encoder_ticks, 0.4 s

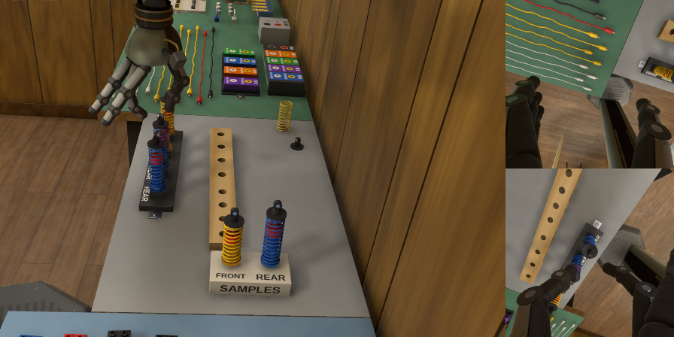R joints 128 38 -121 132 -67 18 -23, 402 -181 1024, -1 -2 -100, -93 -38 1, 35, tips 0 -27 145, 23 102 130, 0 25 146, -23 101 130. L joints 140 49 -130 122 -74 26 -114, 445 275 1080, 0 0 -100, 0 -100 0, 126, tips 0 76 145, 23 -74 147, 0 -74 147, -23 -74 147. Torso joints 750. Base. Camera 308 -1002 1451, 27 79 -55, 96 -27 8
3506,2485,668,3549,1282,2253,1783,35,0,-27,145,23,102,130,0,25,146,-23,101,130,3639,2605,567,3441,1207,2343,751,126,0,76,145,23,-74,147,0,-74,147,-23,-74,147,750,0,0,2048

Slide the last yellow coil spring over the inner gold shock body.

3505,2484,667,3546,1282,2253,1781,35,0,-27,145,23,103,129,0,26,146,-23,103,128,3638,2604,566,3439,1208,2343,749,126,0,76,145,23,-74,147,0,-74,147,-23,-74,147,750,28,10,2138
